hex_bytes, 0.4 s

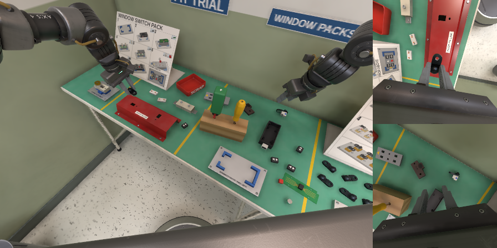R 388 448 463, -6 93 37, 98 -1 19, 35. L -238 460 529, 16 98 12, -62 20 -76, 21. Base. Head -6 53. Camera 606, 0 80 60, 100 0 0

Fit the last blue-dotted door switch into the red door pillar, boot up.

722AD3B68620809CEAAE07018479C561C77C6DFE2F800800800800800
